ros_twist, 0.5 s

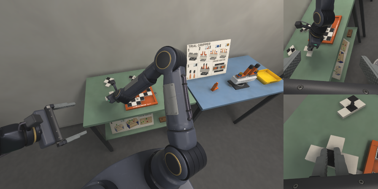R 591 -45 884, 72 23 -66, 30 -95 0, 11. L 334 115 1115, 36 -72 -59, -90 -9 -43, 110. Camera 42 -30 1528, 57 -25 -78, -40 -92 0

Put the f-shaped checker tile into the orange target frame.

right_twist: {linear: {x: 0.016, y: -0.227, z: -0.014}, angular: {x: 0.00, y: -0.01, z: -0.21}}
right_gripper: {position: 0.000}
left_twist: {linear: {x: 0.000, y: -0.001, z: 0.000}, angular: {x: 0.00, y: 0.00, z: 0.00}}
left_gripper: {position: 0.110}
